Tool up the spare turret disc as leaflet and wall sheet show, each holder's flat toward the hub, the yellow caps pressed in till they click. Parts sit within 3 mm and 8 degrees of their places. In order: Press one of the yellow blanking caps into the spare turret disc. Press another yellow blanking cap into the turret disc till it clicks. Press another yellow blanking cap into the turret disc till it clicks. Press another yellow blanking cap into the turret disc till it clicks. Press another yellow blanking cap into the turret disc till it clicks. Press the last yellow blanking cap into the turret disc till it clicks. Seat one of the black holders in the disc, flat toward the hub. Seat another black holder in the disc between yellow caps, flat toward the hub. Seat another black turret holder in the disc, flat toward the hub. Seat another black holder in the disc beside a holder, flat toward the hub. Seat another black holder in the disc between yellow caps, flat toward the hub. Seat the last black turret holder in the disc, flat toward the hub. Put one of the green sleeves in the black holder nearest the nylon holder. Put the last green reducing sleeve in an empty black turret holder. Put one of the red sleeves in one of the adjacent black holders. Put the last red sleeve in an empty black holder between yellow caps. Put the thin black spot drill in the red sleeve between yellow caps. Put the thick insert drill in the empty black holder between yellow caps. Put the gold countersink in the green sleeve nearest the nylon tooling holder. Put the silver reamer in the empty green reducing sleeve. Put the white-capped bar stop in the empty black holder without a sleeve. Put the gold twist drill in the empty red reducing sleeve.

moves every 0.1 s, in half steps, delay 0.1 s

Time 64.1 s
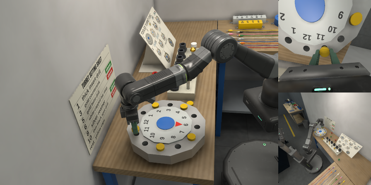C537 R469701450500600500509500400032e558624470

R502516502
R502514502
R502516502
R502520502
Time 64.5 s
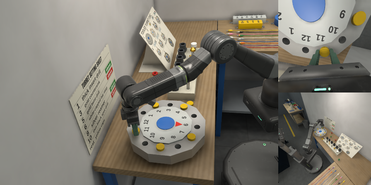C537 R469705450500600500509500400032e557624470

R502520502
R502518502
R502520502
hold
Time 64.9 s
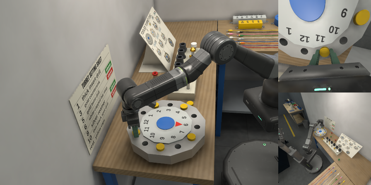C537 R469707450499600500509500400032e557625470

hold
R502508502
R502498502
R502496502
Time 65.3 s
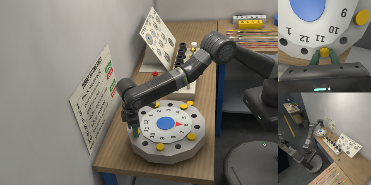C537 R469707450500600500509500400032e557625470

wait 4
R502494502
hold
hold
R502494502500502500513
